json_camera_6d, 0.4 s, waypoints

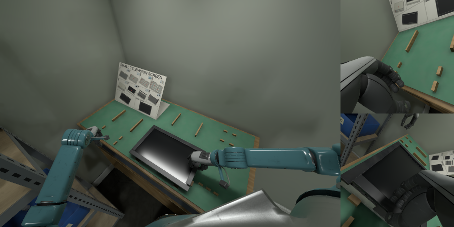R 124 256 598, -3 69 72, -85 -40 35, 17, tips 15 29 124, 24 61 125, 6 62 125. L -374 147 656, -2 67 74, 45 67 -59, 28, tips 15 -25 124, 24 -68 125, 7 -68 126. Base. Head -17 45. Camera 663, 0 -70 -71
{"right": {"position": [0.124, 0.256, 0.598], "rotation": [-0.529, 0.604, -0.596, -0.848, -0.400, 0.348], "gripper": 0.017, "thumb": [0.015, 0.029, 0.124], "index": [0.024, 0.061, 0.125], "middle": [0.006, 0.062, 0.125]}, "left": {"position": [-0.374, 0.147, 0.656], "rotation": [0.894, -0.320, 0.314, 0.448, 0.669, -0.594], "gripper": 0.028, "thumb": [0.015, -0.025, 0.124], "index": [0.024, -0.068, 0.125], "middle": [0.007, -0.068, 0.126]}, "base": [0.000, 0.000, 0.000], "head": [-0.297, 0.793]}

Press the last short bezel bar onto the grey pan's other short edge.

{"right": {"position": [0.125, 0.259, 0.598], "rotation": [-0.529, 0.609, -0.592, -0.848, -0.402, 0.344], "gripper": 0.002, "thumb": [0.016, 0.042, 0.120], "index": [0.023, 0.055, 0.123], "middle": [0.006, 0.055, 0.123]}, "left": {"position": [-0.373, 0.147, 0.656], "rotation": [0.894, -0.320, 0.314, 0.448, 0.669, -0.594], "gripper": 0.028, "thumb": [0.015, -0.026, 0.124], "index": [0.024, -0.069, 0.126], "middle": [0.007, -0.068, 0.126]}, "base": [0.000, 0.000, 0.000], "head": [-0.296, 0.793]}
